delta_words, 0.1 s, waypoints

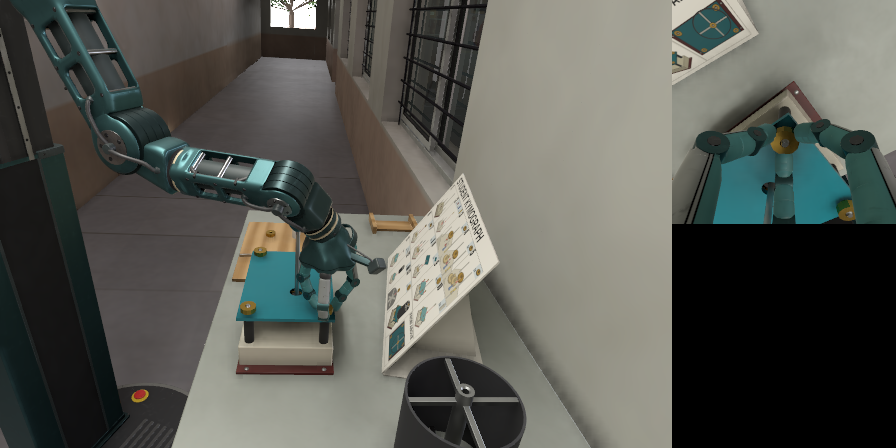R 10 458 604, 1 100 1, -90 1 -43, 20, tips 0 -17 152, 17 10 150, -15 9 151. Base. Camera 586, 3 44 90, 100 -6 0

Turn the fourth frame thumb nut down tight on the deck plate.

R up 1 cw 17 close 15t500526485i474485483m528482480 B500500500
